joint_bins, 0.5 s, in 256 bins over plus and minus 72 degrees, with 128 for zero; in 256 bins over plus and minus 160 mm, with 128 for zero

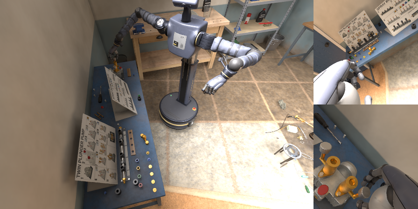R joints 57 102 -84 101 67 -30 39, 407 -602 961, -1 0 -100, 93 -37 0, 30, tips 15 24 124, 23 70 126, 6 70 125, -10 41 66, -21 39 60. L joints 110 100 -93 109 104 -71 -19, 419 460 1154, 0 0 -100, -88 48 0, 23, tips 17 -21 106, 16 -73 108, 6 -44 74, -10 -40 66, -21 -39 60. Torso joints 772. Base. Camera 1127 666 1860, -46 -44 -77, -66 75 -4

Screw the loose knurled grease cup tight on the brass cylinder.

136 125 122 109 213 124 7 80 128 128 128 128 128 128 128 128 128 128 128 128 128 128 128 128 128 128 128 128 128 128 61 128 128 128 128 128 128 128 128 128 128 128 128 128 128 128 128 128 128 128
